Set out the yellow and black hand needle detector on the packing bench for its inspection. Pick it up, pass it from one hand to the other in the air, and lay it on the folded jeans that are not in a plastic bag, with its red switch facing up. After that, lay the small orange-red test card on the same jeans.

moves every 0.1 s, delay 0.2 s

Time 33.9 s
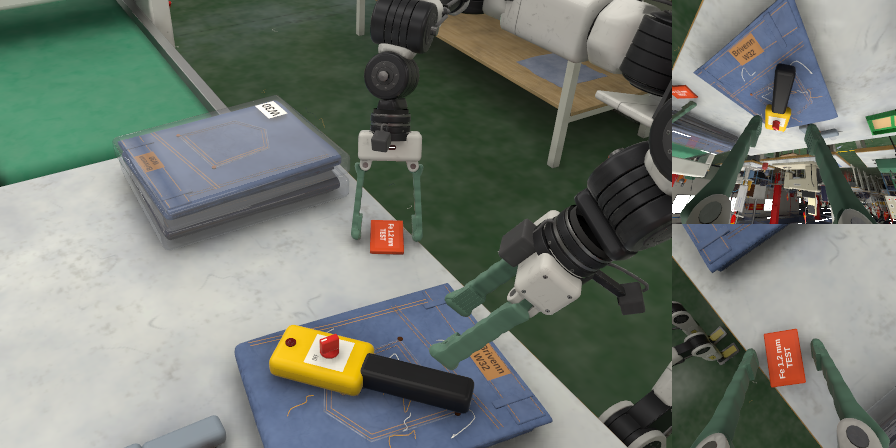C537 R519680482497591459400500506083e560604574 L529641390445581519468500405068e614581317

R500502500500500500490
R500502500500500500490
R500502500500500500490
R500502500500500500460
R500502500500500500490
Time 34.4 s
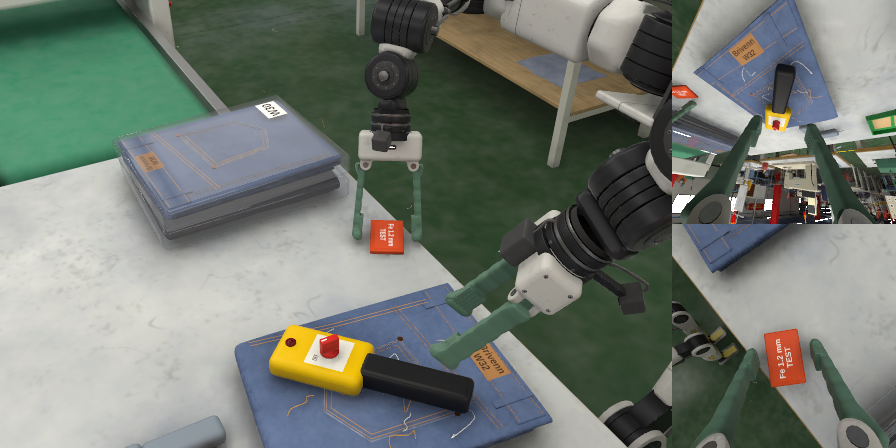C537 R519680482497591459400500506074e560604574 L529641390445581519468500405068e614581317

R500502500500500500490
R499502500500500500460
R499502500500500499490
R499502500500500500490
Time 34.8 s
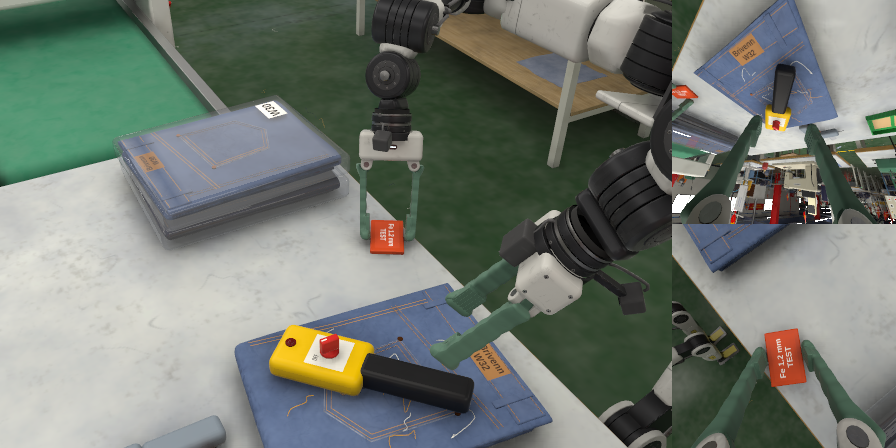C537 R519680482497591459400500506055e561604574 L529641390445581519468500405068e614581317

R500502500500500500490
hold
hold
hold
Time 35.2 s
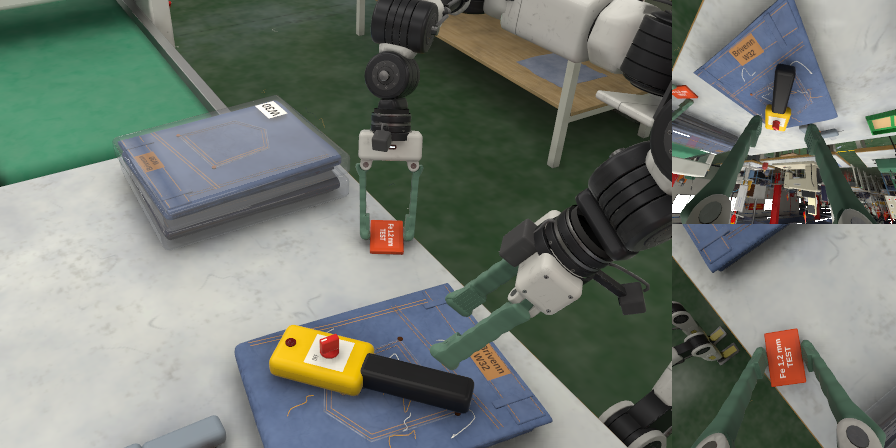C537 R519680482497591459400500506054e561604574 L529641390445581519468500405068e614581317

hold
R500490500
R500477499500499500500
R500464496500497500500e497486496
R502459490500496499500e491483491
R504466476500494499500
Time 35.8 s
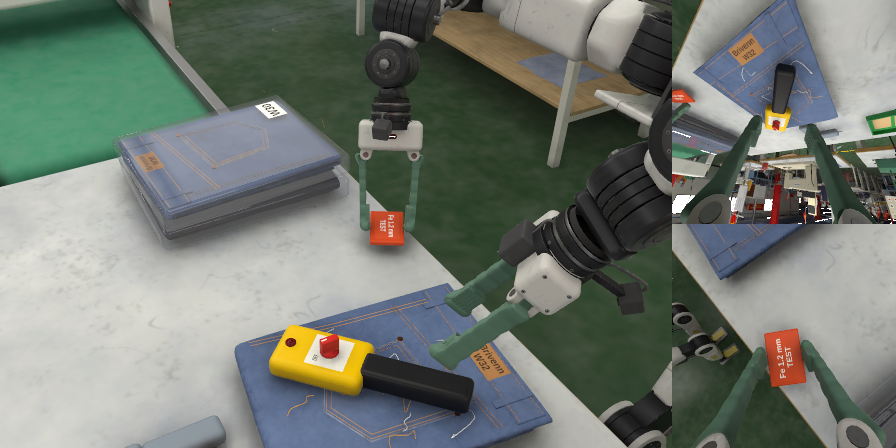C537 R519671481498591459400500504054e560602574 L529641390445581519468500405068e614581317

R507481461501493500500
R509492452500492500500
R510497451500492500500 L500500499
R510499451499493500500e476485465
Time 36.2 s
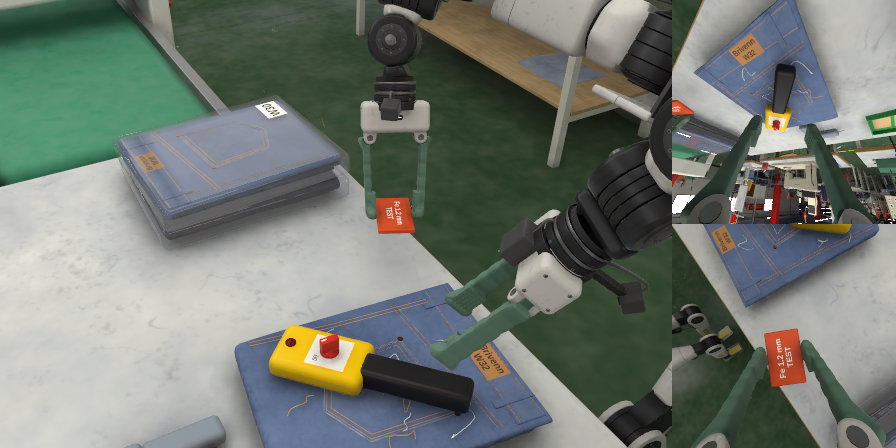C537 R522661467502592460400500495054e550594563 L529641390445581519468500405068e614581317

R510500451499493500500 L500500500
R509499450499493500500
R509499450499493500500
R509500451499493500500e482491457
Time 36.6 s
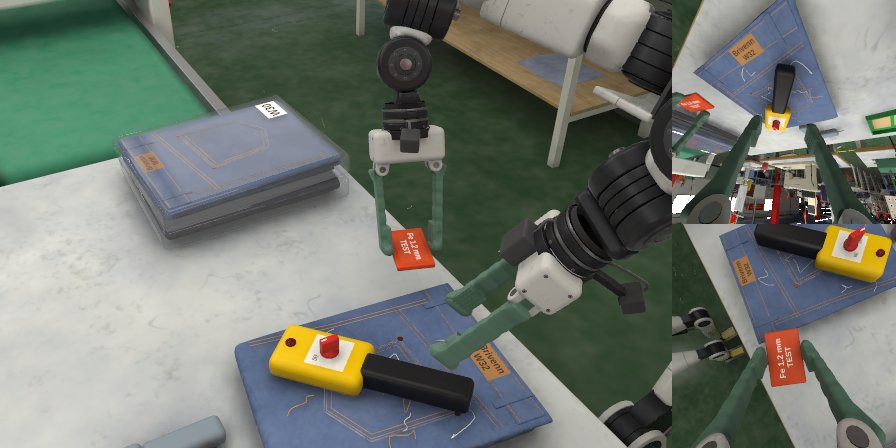C537 R526661445507592460401500483054e539588546 L529641390445581519468500405068e614581317

R509501454499493500500e485492458
R508505461499494500500e488497465
R506511470499496500500e491502473
R504516481
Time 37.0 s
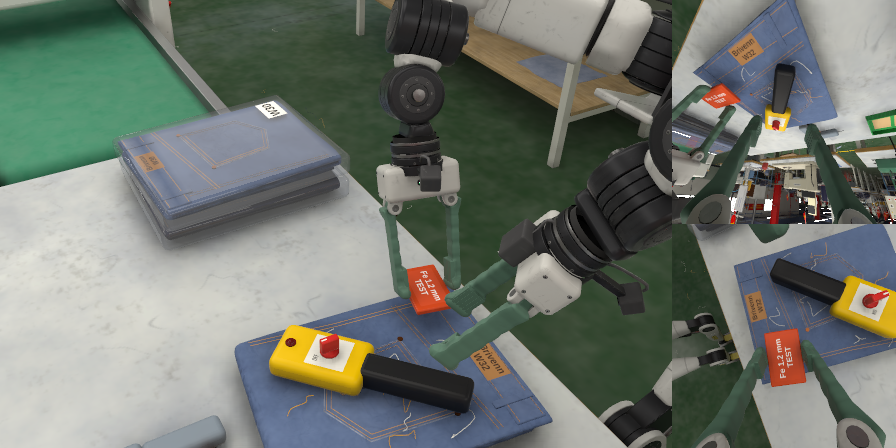C537 R530662425512591461404501473054e532585528 L529641390445581519468500405068e614581317

R502518491
R501516497
R500512500
R500506501
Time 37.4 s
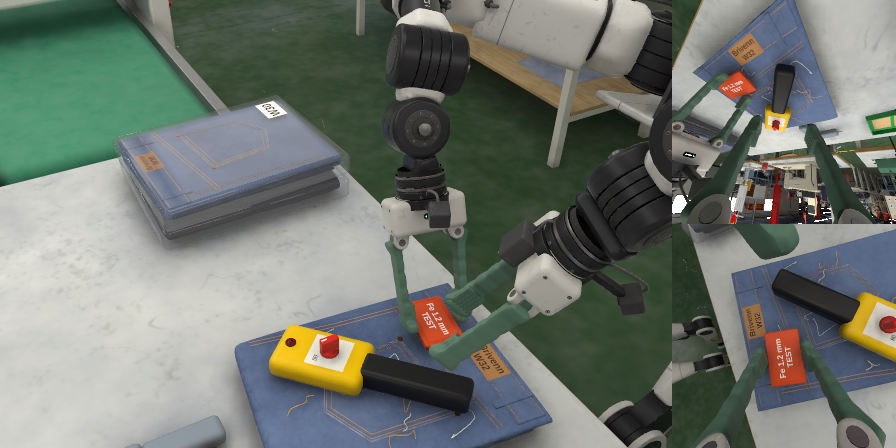C537 R531669419512591461404501472054e530588522 L529641390445581519468500405068e614581317

R500502500
R500501500500499500500
hold
R500500500500500500500
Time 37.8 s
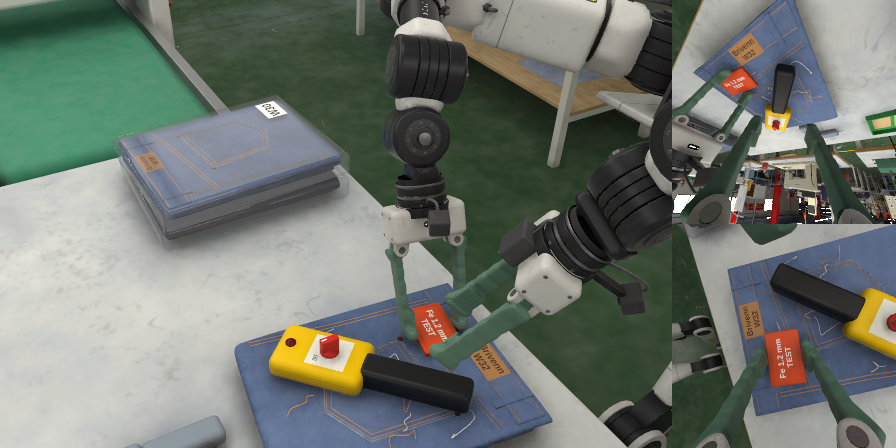C537 R531670419512591461404500471054e530589522 L529641390445581519468500405068e614581317

hold
R500500500500500500523
hold
hold
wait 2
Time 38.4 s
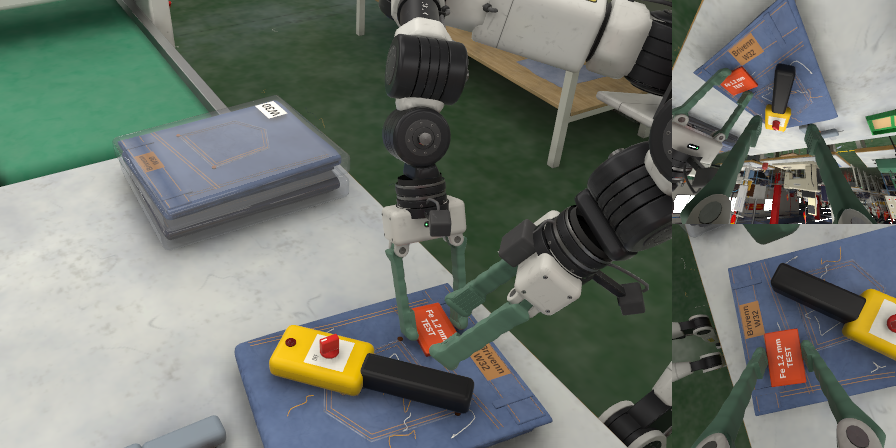C537 R531670419512591461404500471057e530589523 L529641390445581519468500405068e614581317

hold
R500498500
R500487500
R499475500
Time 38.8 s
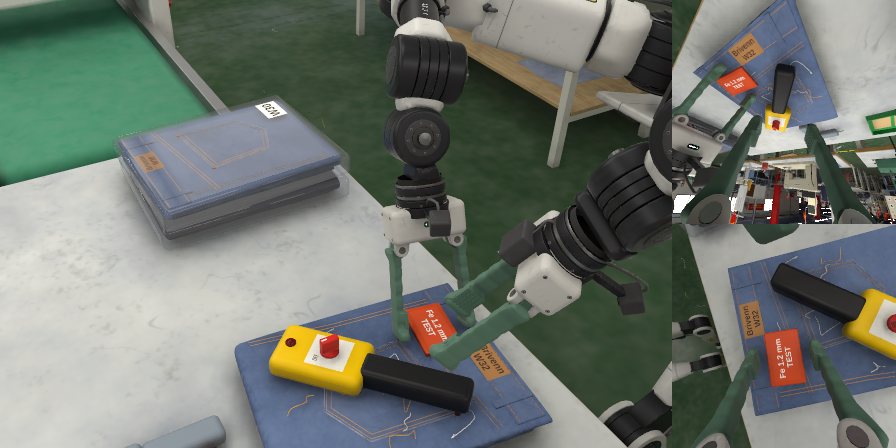C537 R531670419512591461404500471077e530589523 L529641390445581519468500405068e614581317

R500465501e505481501
R501460503e507477503
R503461512e509480509
R504466521e510486519
